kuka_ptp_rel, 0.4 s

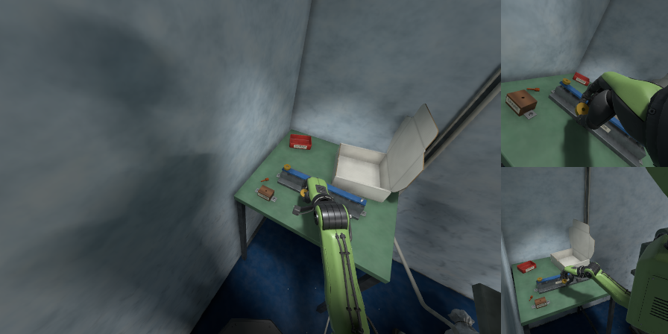R joints 4 8 118 -61 19, 554 -197 113, 41 7 -91, 90 -21 39, 22, tips 15 28 124, 22 66 126, 3 64 125, -12 58 122. Torso joints 739. Base. Head 1 45. Camera 131 1 677, 70 1 -71, 2 -100 0

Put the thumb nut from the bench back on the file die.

PTP_REL {A1 3.24, A2 9.69, A3 -0.38, A4 -10.44, A5 10.02}
GRIP(7.3)
